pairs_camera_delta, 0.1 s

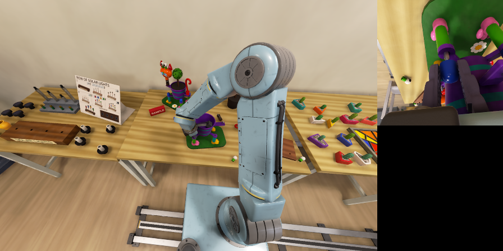R 34 56 696, 26 49 83, -33 -77 55, 22. Base. Camera 693, 0 -63 -78

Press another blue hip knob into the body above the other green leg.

position x=+0 y=+5 z=+7 rotation rx=-1.3 ry=+0.0 rz=+0.0 grip=-10 | base forward=+0 left=+0 turn_left=+0.0
